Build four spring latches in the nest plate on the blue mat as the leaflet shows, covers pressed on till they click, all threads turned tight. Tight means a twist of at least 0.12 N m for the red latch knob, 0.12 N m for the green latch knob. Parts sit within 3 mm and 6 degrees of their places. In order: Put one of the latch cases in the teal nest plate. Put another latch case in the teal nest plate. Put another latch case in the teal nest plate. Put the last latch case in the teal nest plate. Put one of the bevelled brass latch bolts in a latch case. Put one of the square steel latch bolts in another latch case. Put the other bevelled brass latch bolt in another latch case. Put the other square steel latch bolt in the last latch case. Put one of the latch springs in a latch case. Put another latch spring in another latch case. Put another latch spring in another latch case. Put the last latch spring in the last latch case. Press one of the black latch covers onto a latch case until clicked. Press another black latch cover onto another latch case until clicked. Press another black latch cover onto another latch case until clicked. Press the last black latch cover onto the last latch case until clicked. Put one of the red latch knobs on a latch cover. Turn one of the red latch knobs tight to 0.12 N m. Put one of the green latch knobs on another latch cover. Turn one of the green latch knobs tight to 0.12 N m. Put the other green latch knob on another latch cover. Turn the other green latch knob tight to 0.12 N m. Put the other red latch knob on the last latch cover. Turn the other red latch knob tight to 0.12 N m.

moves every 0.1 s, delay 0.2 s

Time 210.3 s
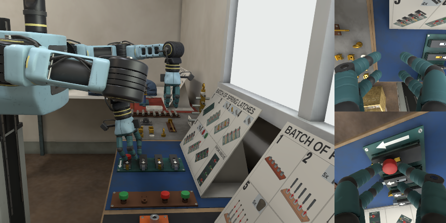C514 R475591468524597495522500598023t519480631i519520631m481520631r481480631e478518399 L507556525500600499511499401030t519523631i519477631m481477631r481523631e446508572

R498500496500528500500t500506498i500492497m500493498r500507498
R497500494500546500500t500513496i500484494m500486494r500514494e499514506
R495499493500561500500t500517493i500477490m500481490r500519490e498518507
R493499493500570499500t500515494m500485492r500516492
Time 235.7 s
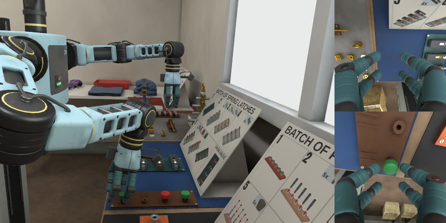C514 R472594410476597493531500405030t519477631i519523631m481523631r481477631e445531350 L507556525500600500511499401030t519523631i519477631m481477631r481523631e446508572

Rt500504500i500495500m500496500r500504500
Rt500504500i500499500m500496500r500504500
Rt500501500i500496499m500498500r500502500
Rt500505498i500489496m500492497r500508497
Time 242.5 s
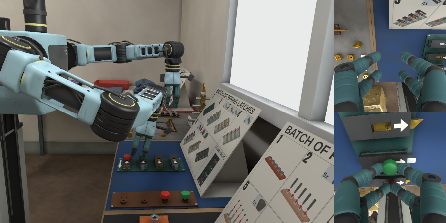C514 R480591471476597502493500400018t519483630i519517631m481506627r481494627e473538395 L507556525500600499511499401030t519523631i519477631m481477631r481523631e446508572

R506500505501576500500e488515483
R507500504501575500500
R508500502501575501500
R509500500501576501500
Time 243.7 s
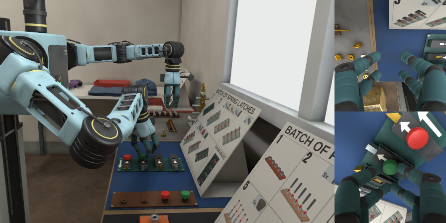C514 R487591473518597517431500573018t519483630i519517631m481506627r481494627e464551390 L507556525500600499511499401030t519523631i519477631m481477631r481523631e446508572

hold
hold
R499500500500498500500t500508498i500488496m500495498r500505498
R499499500500495500500t500501500i500501500m500499500r500499500
R498498501500484499500t500498500i500502500m500502500r500498500
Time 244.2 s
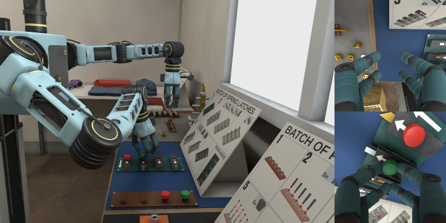C514 R487591473519597515439500580018t519483630i519517631m481506627r481494627e464552390 L507556525500600499511499401030t519523631i519477631m481477631r481523631e446508572

R496496502500470499500t500496500i500504500m500504500r500496500
R494494503500453500500m500504500
R492493503500440500500
R491494502500431500500t500500499m500507502r500493502
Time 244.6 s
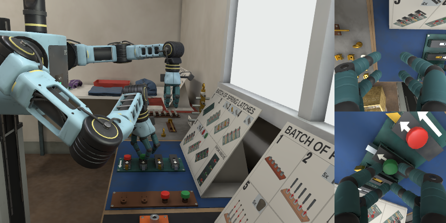C514 R487591473518597517432500573022t519481631i519520631m481507627r481492627e464550389 L507556525500600499511499401030t519523631i519477631m481477631r481523631e446508572

R491496500501427500500t499500500i500501500m500509503r500491503
R490497499501426500500t500500501m500509503r500490503
R491498497501425500500t500499501m500507502
R491498496500425500500m500505501r500495501
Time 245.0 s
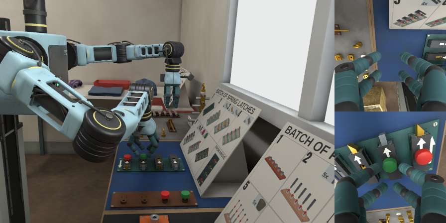C514 R484589474501597524400500504026t519479630i519522631m481514629r481486628e467545387 L507556525500600499511499401030t519523631i519477631m481477631r481523631e446508572

R492499494500425500500r500497501
R494499492500425500500
R495499491500425500500
R497499490500425500500
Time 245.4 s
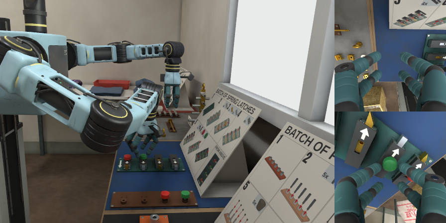C514 R481589473485597519423500436028t519478631i519522631m481520631r481480630e470541390 L507556525500600499511499401030t519523631i519477631m481477631r481523631e446508572

R499499490500425500500
R501499490500425500500
R503499491500425500500
R505499492500425500500
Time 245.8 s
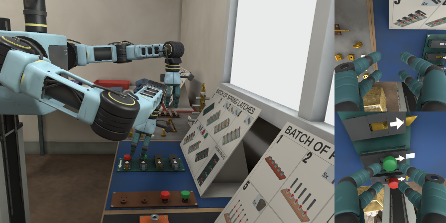C514 R480589470476597501497500400028t519478631i519522631m481521631r481478631e474536397 L507556525500600499511499401030t519523631i519477631m481477631r481523631e446508572

R506499493499425500500
R507499495499425500500
R508499496499426500500
R508500498500426500500
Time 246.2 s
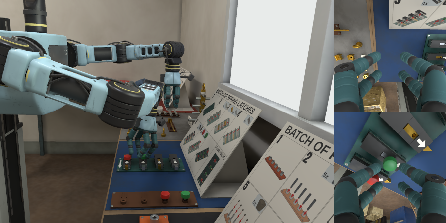C514 R482589467485597481580500440028t519478631i519522631m481521631r481478631e476531402 L507556525500600499511499401030t519523631i519477631m481477631r481523631e446508572

R508501500500425500500
R508503502500425500500e502489494
R507505504500426500500e501492491
R506505504500434499500e501492489
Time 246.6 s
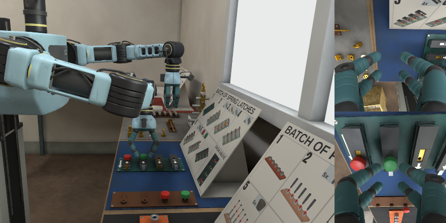C514 R485589466505597476598500520028t519478631i519522631m481521631r481478631e477526403 L507556525500600499511499401030t519523631i519477631m481477631r481523631e446508572

R504505504500445499500
R502503503500463500500
hold
hold
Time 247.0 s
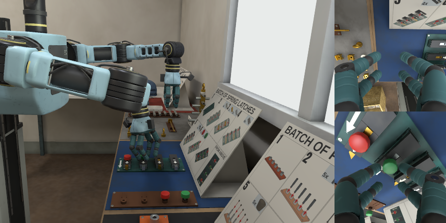C514 R488591468521597486557499582028t519478631i519522631m481521631r481478631e478523400 L507556525500600499511499401030t519523631i519477631m481477631r481523631e446508572

R499500499500498500500
hold
hold
Rt500506500i500494500m500496501r500504501
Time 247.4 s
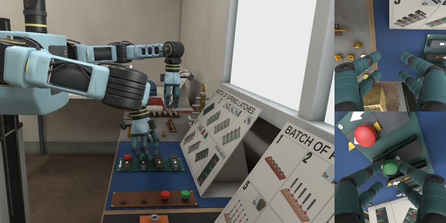C514 R488591468522597490542500591028t519478631i519522631m481521631r481478631e478522399 L507556525500600499511499401030t519523631i519477631m481477631r481523631e446508572

Rr500504501
R499500500500501500500t500506500m500496500r500505500
R499500499500504500500t500501500i500500499m500495500r500506500
R498500498500515500500t500507498i500490497m500492497r500509497
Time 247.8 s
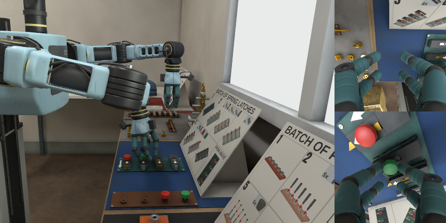C514 R488591468522597490542500591021t519482632i519519632m481519631r481481632e478522399 L507556525500600499511499401030t519523631i519477631m481477631r481523631e446508572

R497500496500528500500t500512495i500482492m500484493r500516493
R495499495500546500500t500516493i500475489m500480490r500520490
R493499494500561500500r500515492
R492499495500570500500t500516494i500475489m500489495r500511495
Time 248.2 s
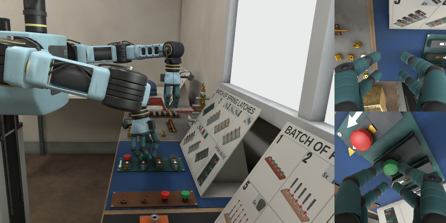C514 R487591468520597486559500581019t519483631i519518631m481508628r481492628e478523400 L507556525500600499511499401030t519523631i519477631m481477631r481523631e446508572

R491499496500575500500
R490499498500576500500
R490500499500576500500
R490500501500576500500e494519496
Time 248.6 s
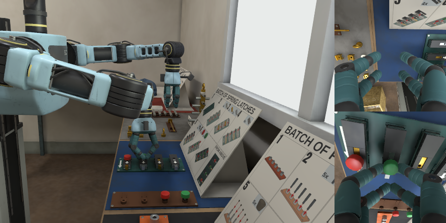C514 R485591466504597476599500516018t518484631i519518631m481506627r481495627e477527403 L507556525500600499511499401030t519523631i519477631m481477631r481523631e446508572

R491500503499577500500e493519493
R492500505499577500500e493518489
R493500506499577500500e493516486
R495499507500577500500e492516482
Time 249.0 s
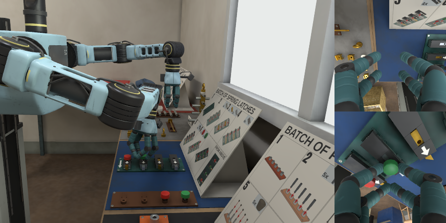C514 R482591467486597480583501444018t518484631i519518631m481506627r481495627e475533402 L507556525500600499511499401030t519523631i519477631m481477631r481523631e446508572

R497499508500577500500
R499500508500577500500
R501500508500577500500
R503500508500577500500
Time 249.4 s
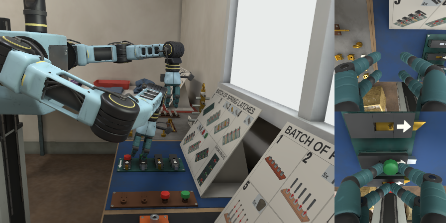C514 R480591470476597500500500400018t518484631i519518631m481506627r481495627e473538397 L507556525500600499511499401030t519523631i519477631m481477631r481523631e446508572

R505499506501576500500
R506499505501576501500
R507500503501577501500
R508500502501577500500
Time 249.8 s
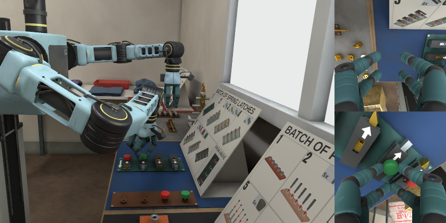C514 R481591473485597518424500435018t518484631i519518631m481506627r481495627e469543390 L507556525500600499511499401030t519523631i519477631m481477631r481523631e446508572

R508499500501577500500
R508499498501577500500
R508499496501575500500
R506500495500567500500
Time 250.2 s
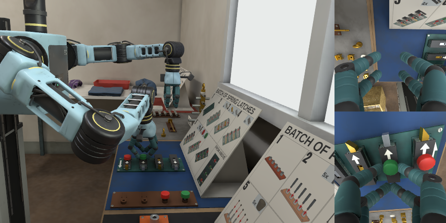C514 R485591474504597524401500516018t518483631i519518631m481506627r481495627e466547387 L507556525500600499511499401030t519523631i519477631m481477631r481523631e446508572

R504500495500555500500
R502500497500536500500
hold
Rt500514494i499479491m500492496r500507496
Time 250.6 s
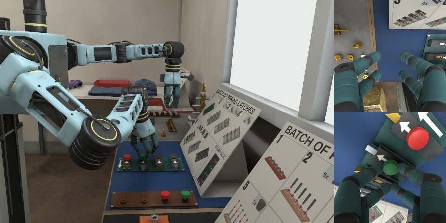C514 R487592473519597516437500577018t518484631i519518631m481506627r481495627e463552390 L507556525500600499511499401030t519523631i519477631m481477631r481523631e446508572

R499499499t500509497i499485495m500499500r500501499
Rt500508497i499487496m500501500r500499500
Ri499487496
Rt500504499i500493498
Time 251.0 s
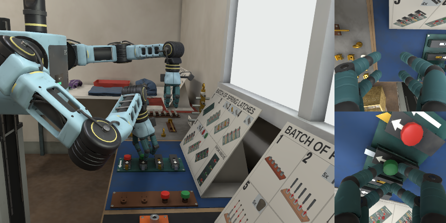C514 R488591472520597514445500584019t518483631i519518631m481506627r481494628e463553391 L507556525500600499511499401030t519523631i519477631m481477631r481523631e446508572

R499499500500498500500t500501500i500499500m500499500
R498498501500490500500t500498500i500502500m500501500r500499500
R497497502500478500500t500496500i500504500m500503500r500496500
R496495503500461499500t500495499i500505499m500508501r500491501
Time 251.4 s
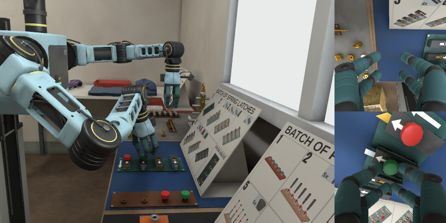C514 R488591472520597514445500583020t518482631i519519631m481508627r481493628e463553391 L507556525500600499511499401030t519523631i519477631m481477631r481523631e446508572

R494494503500445500500m500511502r500489502
R492493503500434500500t500499500i500500499m500510503r500490503
R491494502501428500500i500499500m500508502r500493502
R490496500501425500500r500495501
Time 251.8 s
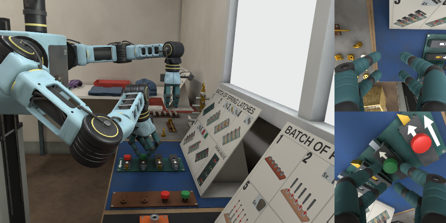C514 R486590474514597520418500558029t518478631i519523631m481513628r481486628e464550389 L507556525500600499511499401030t519523631i519477631m481477631r481523631e446508572

R490498498501424500500m500503501r500497501
R491499496500424500500
R491499495500424500500
R492499493500424500500
